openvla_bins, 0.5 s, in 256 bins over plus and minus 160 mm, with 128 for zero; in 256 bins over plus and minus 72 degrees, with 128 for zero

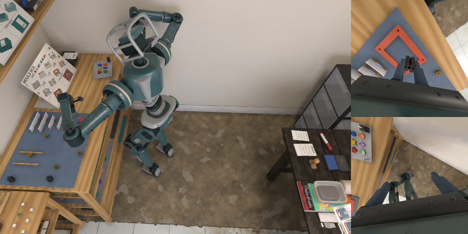R -286 -588 1803, -1 59 81, 80 -48 36, 110. L -645 15 1556, 0 59 81, 56 67 -49, 23. Base. Camera 1402, 0 -59 -81

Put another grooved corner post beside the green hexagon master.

128 128 128 128 128 128 255 131 96 149 128 133 135 0 128 128 128
